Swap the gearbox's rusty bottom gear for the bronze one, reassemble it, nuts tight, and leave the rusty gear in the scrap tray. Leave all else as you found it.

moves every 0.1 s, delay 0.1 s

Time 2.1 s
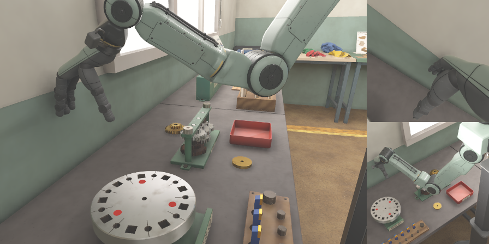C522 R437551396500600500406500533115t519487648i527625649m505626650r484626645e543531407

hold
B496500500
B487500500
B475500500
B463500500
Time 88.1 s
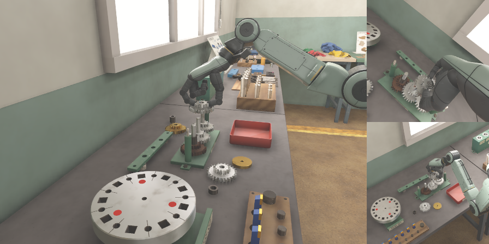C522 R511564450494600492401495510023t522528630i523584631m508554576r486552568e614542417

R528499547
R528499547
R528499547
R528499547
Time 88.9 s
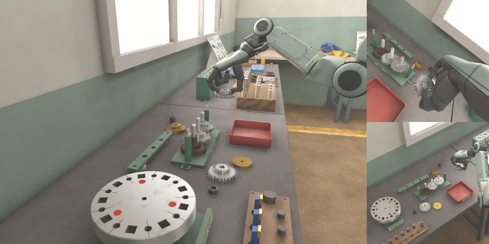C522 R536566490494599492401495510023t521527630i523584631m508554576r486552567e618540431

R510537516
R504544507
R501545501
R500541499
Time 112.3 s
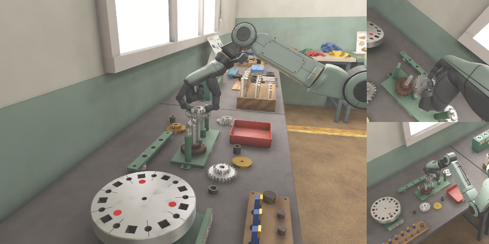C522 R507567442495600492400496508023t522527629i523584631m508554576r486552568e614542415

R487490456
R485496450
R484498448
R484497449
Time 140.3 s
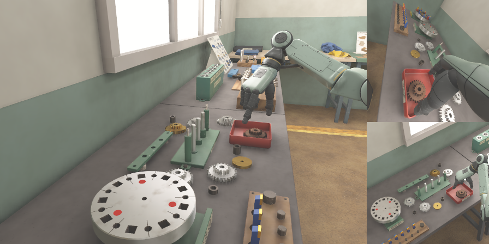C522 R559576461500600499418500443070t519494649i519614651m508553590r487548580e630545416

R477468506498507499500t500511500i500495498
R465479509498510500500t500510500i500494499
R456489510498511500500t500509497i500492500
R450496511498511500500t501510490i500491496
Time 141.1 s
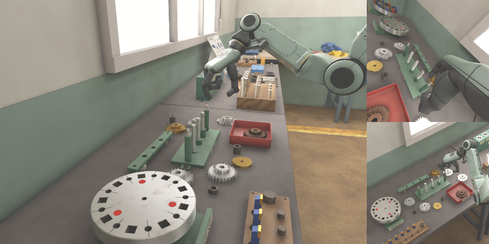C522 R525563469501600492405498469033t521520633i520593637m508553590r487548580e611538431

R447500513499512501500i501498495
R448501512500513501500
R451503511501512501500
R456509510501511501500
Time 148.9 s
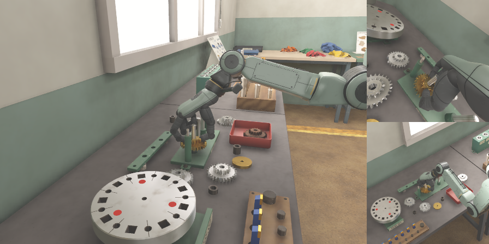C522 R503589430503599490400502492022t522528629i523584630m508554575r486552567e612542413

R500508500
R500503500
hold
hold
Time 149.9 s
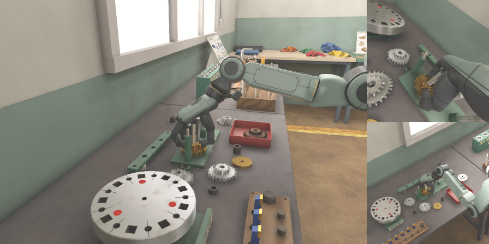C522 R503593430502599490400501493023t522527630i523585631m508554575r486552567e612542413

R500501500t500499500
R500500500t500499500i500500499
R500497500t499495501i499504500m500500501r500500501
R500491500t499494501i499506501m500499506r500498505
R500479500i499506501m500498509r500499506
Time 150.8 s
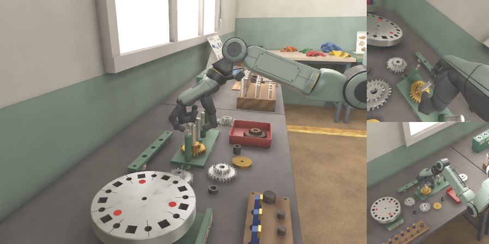C522 R503576430501600490400500493032t521521630i522591631m508552587r487550576e611542413

R495466484500502500500m500500502
R491485472500503500500
R488503464500504501500
R487515459500505501500
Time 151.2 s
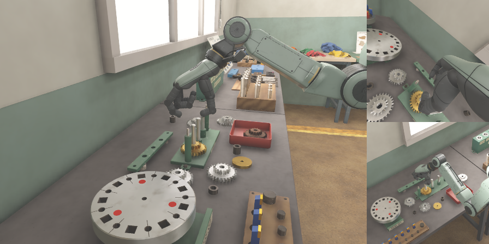C522 R501566421499600491400499497031t521522630i522591631m508552589r487548580e608541412

R486520457500505501500
R487522460500504501500
R489524464500504501500
R492529472500504500500
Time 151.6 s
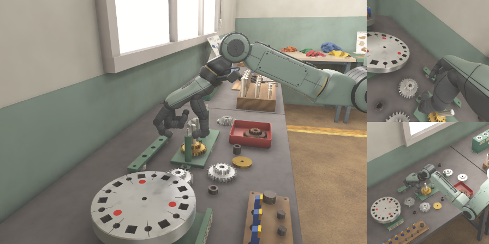C522 R494574403497600491400498504031t521522630i522591631m508552589r487548580e609541406

R494534480500503500500
R497531489
R500523497
R500512500
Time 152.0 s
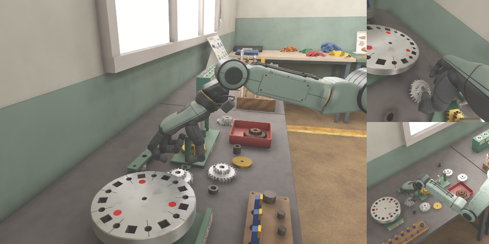C522 R492587395498600492400498507031t521522630i522591631m508552589r487548580e609542402

hold
R500500500
hold
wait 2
R500507500500499501500
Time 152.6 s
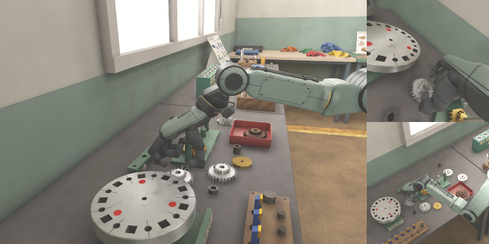C522 R492589395497600491400498507031t521522630i522591631m508552589r487548580e610542402

R500513500500498501500
R500515500500498500500
R500513500500498500500
R500508500
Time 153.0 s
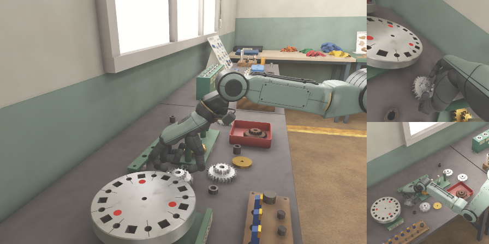C522 R492594395497600491400497505031t521522630i522591631m508552589r487548580e610542403

hold
hold
hold
hold
R500502500500503500500t501504499i500496499
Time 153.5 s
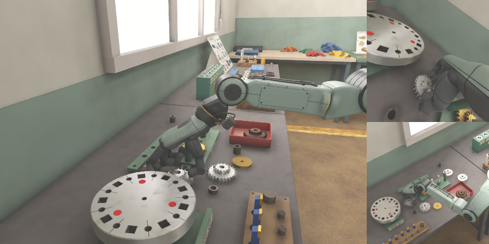C522 R492596395497600491400497504031t521522630i522591631m508552589r487548580e610542403

R499503501500505500500t501505499i501495499
hold
R500501500i500495500
Rt500497501i499500500
Rt500505500i501493498m500500498r500500498
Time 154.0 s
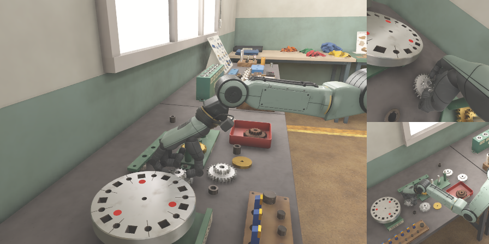C522 R492596395497600491400497508025t522525629i522586630m508552589r487548580e610542402

Rt500513497i502486494m500500496r500500496
Rt501520494i503481492
Rt501518495m500500496r500500496
Rt501516495i503483494m500500496r500500497
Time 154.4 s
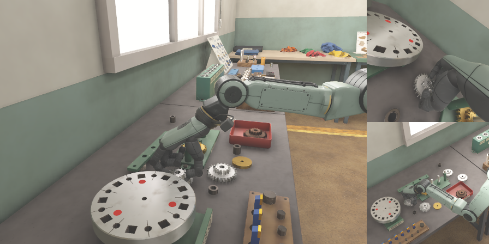C522 R492597395497600491400497508023t522527629i522585630m508552586r487548576e610542402

Rt500511496i502487496m500500496r500500497
Rt501513495i503484494m500500496r500501497
R500500499t500517494i503482493m500500496r500501497
R500495500500500501500t500513496i502486495m500500496r500501497
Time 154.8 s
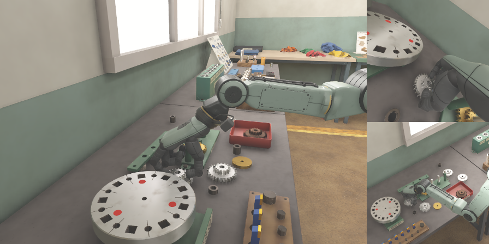C522 R492597395497600491400497508023t523527629i523584630m508552581r487548573e610542402

R500488500500500502500t500510497i502489496m500500497r500501497
R500473500m500501497r500501497
R500460500t500512496i502487495r500501498
R500450500t500514495i502485494m500501499r500502499
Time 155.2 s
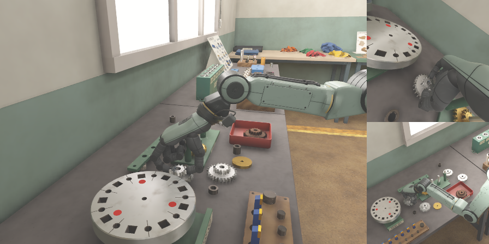C522 R492591395495600492400496508023t523527629i523584631m508553577r486550569e611542402

R500447502t500516494i503483493
R502451509t500518493i503481491
R505458518500498499500t501520492i504480490
R509471530500497499500
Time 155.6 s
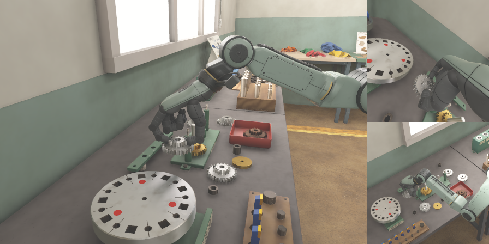C522 R492571397494599492400495508023t523527629i522584631m508554576r486552568e608541403

R512483540500496500500
R515493547500496500500
R515497551500496500500
R516498551500496500500
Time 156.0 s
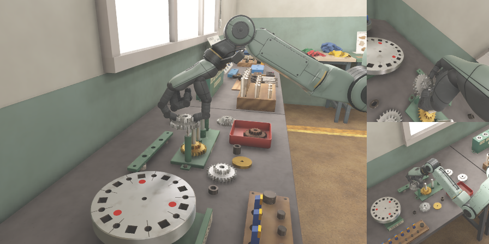C522 R498563413495600492400495503023t524527629i523584631m508554576r486552568e609541408

R516499551500496500500
R516500549500496499500
R514503545500496499500
R509510529
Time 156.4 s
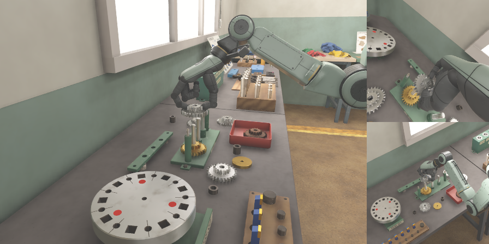C522 R505563435496599491400495496023t524527629i523584631m508554576r486552568e610541415

R504515513501499500500
R501510503
hold
R500498499
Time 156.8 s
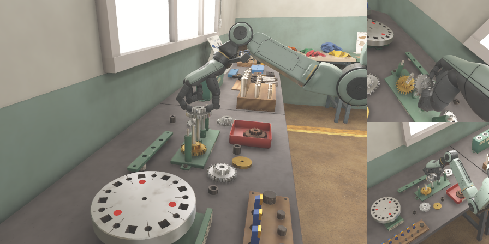C522 R507568444496600491400496493023t524527629i523584631m508554576r486552568e611541418

hold
hold
R501502501500499500500
R501506501500498501500t499520493
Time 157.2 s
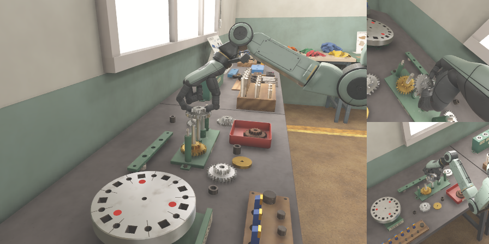C522 R507568444496600491400496494023t524527629i523584631m508554576r486552568e611541418

R500508500500498501500
R500509500500498500500
R501512500
R501514500500499500500
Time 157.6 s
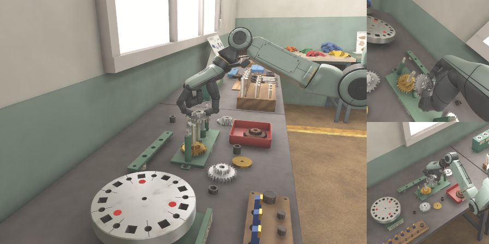C522 R507572444496600491401495490023t523527629i523584631m508554576r486552568e612541418

R501515500
R501516500
R501516500
R501516500
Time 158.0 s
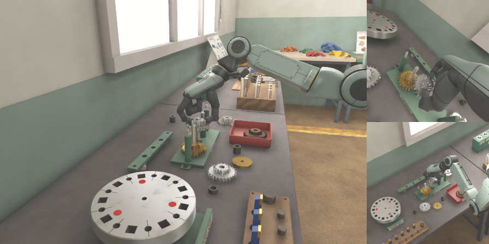C522 R507579444496600491401495490023t522527629i523584631m508554576r486552568e613542417

R501514500
R501513500
R501512501
R501510500
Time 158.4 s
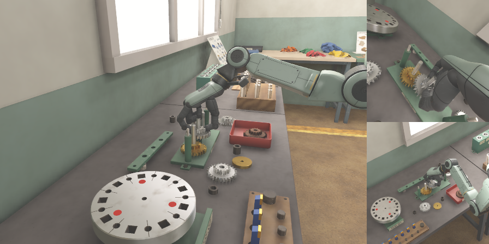C522 R507586444496600491401495490023t522527629i523584631m508554576r486552568e614542417

R501505500
hold
hold
hold
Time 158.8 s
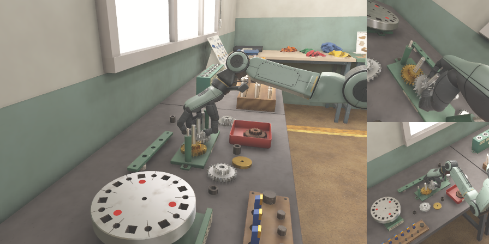C522 R507589444496600491401495490023t522527629i523584631m508554576r486552568e615542416

hold
R501501500t500510497i501489496
Rt500499500i500499500
R501501501i500501500
R500501501t500499500
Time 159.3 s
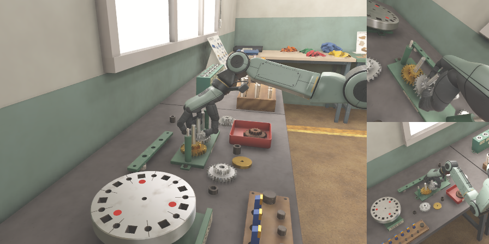C522 R507589444496600491401495490024t522527629i523585631m508554576r486552568e615542416

Rt499499500i500501500
Rt499498500i500501500
R500497500t498494502i499505499m500500501r500500501
R500490500t498493503i499506500m500499506r500498505
R500478500t499497501m500500507r500497508
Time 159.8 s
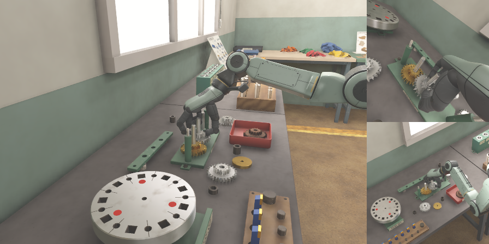C522 R508589444496600491401495490028t522524629i523588631m508554576r486552568e615542416

R500467500t500501499i499501500m500500507r500497508
R500459501500500499500i500499500m500500507r500499506
R499456504m500499506r500500504
R500461514499501499500
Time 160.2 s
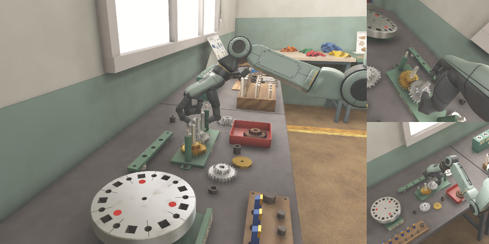C522 R508575444496600492401495490032t521522630i521592631m508553585r487548577e613541417

R500471526499503499500m500500502
R501487536500504499500r500500501
R501501543500504499500m500500501
R501509547500504499500
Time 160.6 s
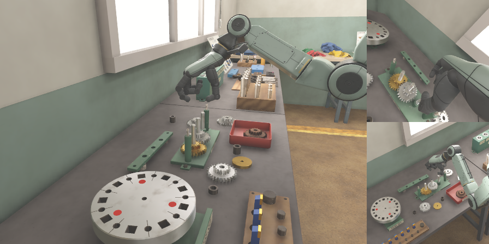C522 R508563455497600491400496494031t521522630i522591631m508553589r487549579e607539423

R501511549500505499500
R501511549500505500500
R501512547501504500500
R501518541501504500500
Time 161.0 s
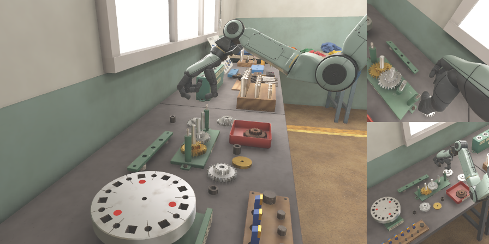C522 R508568476497599490400497501031t521522630i522591631m508552590r487549580e604535433

R501525534501504500500
R501533523501504500500
R500538512
R500533504
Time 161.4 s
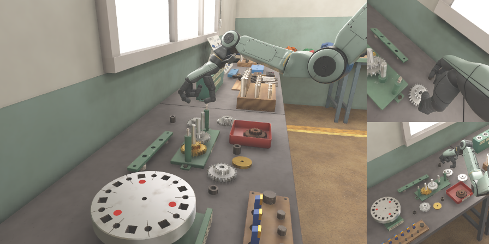C522 R509578491497599490400498506031t521522630i522591631m508552590r486549580e602531440

R500524500
R500513499
hold
hold
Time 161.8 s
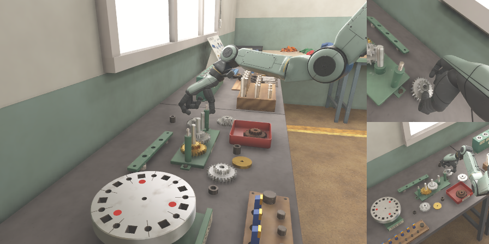C522 R509589493497600491400498507031t521522630i522591631m508552590r487549580e602531440

hold
R500500499
hold
hold
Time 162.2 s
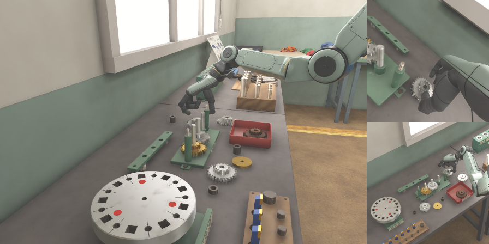C522 R509589492497600491400497507031t521522630i522591631m508552590r487549580e603532440

hold
R499506500
R498513499500498500500
R499514499
R500513500500498501500
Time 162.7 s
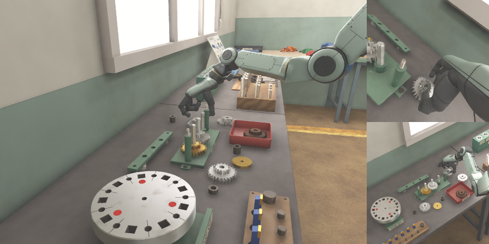C522 R509592492497600491400498505031t521522630i522591631m508552590r486549580e602531440

R500508500
hold
hold
hold
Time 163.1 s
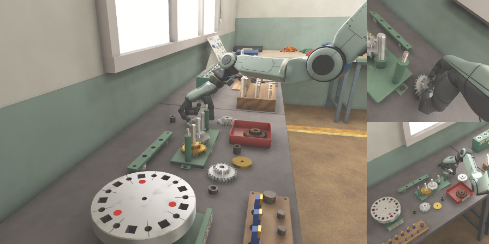C522 R509596492496600491400497504031t521522630i522591631m508552590r487549580e602531441

hold
R500502500501499499500t501503499i500496499
R500504501t501505499i501495499
hold
Rt500499500i501495500
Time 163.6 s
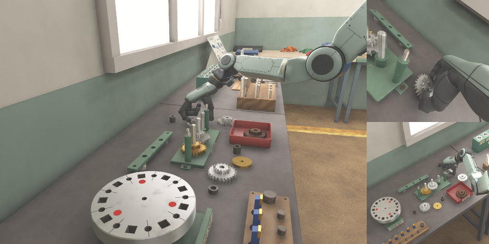C522 R509597492497600492400498503026t522525629i522587630m508552590r486549580e601530441

Rt499497500i500495500
Rt500504499i500497499m500500499
Rt501513497i501491496m500500497r500500497
Rt502521494i503485493m500500496r500500496
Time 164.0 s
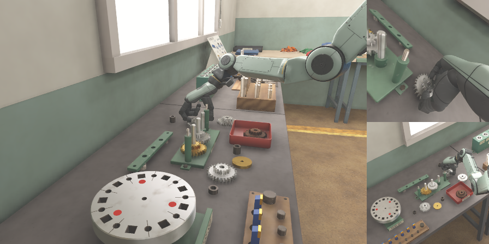C522 R509597492498600492400498503024t522525628i523584630m508552589r486549580e601530441

Rt502520494i503483492m500500496
Rt502521493i503481492m500500496r500500497
Rm500500496r500500497
Rm500500496r500500497
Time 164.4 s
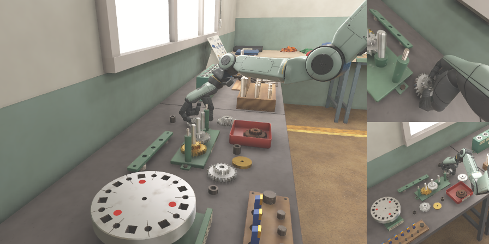C522 R509597492498600492400498503022t522528628i523584630m508552584r487549575e601530441

R500499500m500500496r500501497
R501495500500500501500m500500496r500501497
R501488500500500502500t502516495i503484494m500500497r500501497
R500475500m500501497r500501497
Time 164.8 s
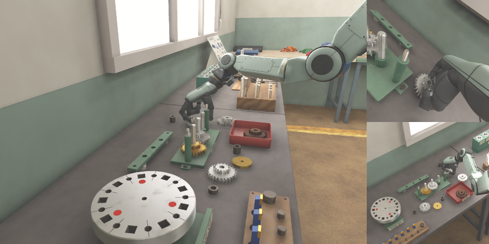C522 R509596492497600491400498503021t522528629i523584630m508553579r486550571e601530441

R500463500t502518493i503482493r500501497
R500453500t502520492i503481492m500501498r500501498
R500449499r500501499
R500452494500499500500
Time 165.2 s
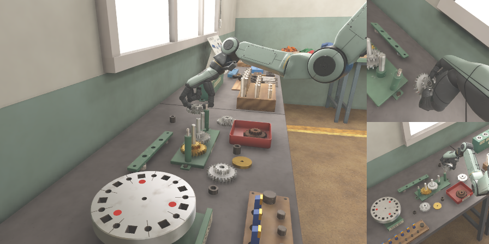C522 R509579492496600492400496503022t522528629i523584630m508554576r486551568e602531440

R501458486
R502469474499498500500
R503481463499497500500
R504491455500497500500
